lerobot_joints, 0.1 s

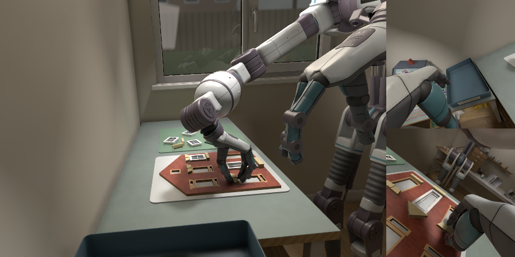R joints 67 4 -80 49 93 -101 -129, 622 62 34, -2 0 -100, -99 10 2, 22, tips 21 37 152, 29 80 154, 6 79 155. L joints 32 58 -15 102 52 -74 19, 673 484 287, 0 0 -100, -100 0 0, 119, tips 21 13 152, 30 -130 154, 6 -130 154. Torso joints 570. Base. Camera 977 780 418, -28 -92 -26, -95 30 -5
{"right_j1.pos": 67.3, "right_j2.pos": 4.2, "right_j3.pos": -80.2, "right_j4.pos": 49.1, "right_j5.pos": 92.5, "right_j6.pos": -101.1, "right_j7.pos": -128.9, "right_grip.pos": 18, "right_thumb_x.pos": 21.4, "right_thumb_y.pos": 37.2, "right_thumb_z.pos": 152.3, "right_index_x.pos": 29.2, "right_index_y.pos": 79.6, "right_index_z.pos": 154.3, "right_middle_x.pos": 5.8, "right_middle_y.pos": 78.6, "right_middle_z.pos": 154.6, "left_j1.pos": 32.4, "left_j2.pos": 58.2, "left_j3.pos": -14.9, "left_j4.pos": 102.1, "left_j5.pos": 52.0, "left_j6.pos": -73.6, "left_j7.pos": 19.0, "left_grip.pos": 100, "left_thumb_x.pos": 21.4, "left_thumb_y.pos": 13.5, "left_thumb_z.pos": 151.9, "left_index_x.pos": 30.0, "left_index_y.pos": -129.6, "left_index_z.pos": 153.6, "left_middle_x.pos": 5.8, "left_middle_y.pos": -130.1, "left_middle_z.pos": 154.5, "t1.pos": 569.6, "forward.pos": 0.0, "left.pos": 0.0, "turn_left.pos": 0.0}

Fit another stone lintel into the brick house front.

{"right_j1.pos": 67.2, "right_j2.pos": 4.0, "right_j3.pos": -80.2, "right_j4.pos": 48.8, "right_j5.pos": 92.5, "right_j6.pos": -101.1, "right_j7.pos": -129.1, "right_grip.pos": 20, "right_thumb_x.pos": 21.5, "right_thumb_y.pos": 33.7, "right_thumb_z.pos": 153.2, "right_index_x.pos": 29.8, "right_index_y.pos": 78.2, "right_index_z.pos": 154.0, "right_middle_x.pos": 5.9, "right_middle_y.pos": 78.7, "right_middle_z.pos": 154.1, "left_j1.pos": 32.5, "left_j2.pos": 58.2, "left_j3.pos": -15.0, "left_j4.pos": 102.1, "left_j5.pos": 52.0, "left_j6.pos": -73.6, "left_j7.pos": 19.0, "left_grip.pos": 100, "left_thumb_x.pos": 21.3, "left_thumb_y.pos": 13.5, "left_thumb_z.pos": 151.9, "left_index_x.pos": 30.0, "left_index_y.pos": -129.5, "left_index_z.pos": 153.6, "left_middle_x.pos": 5.8, "left_middle_y.pos": -130.1, "left_middle_z.pos": 154.5, "t1.pos": 569.6, "forward.pos": 0.1, "left.pos": -0.1, "turn_left.pos": 0.0}
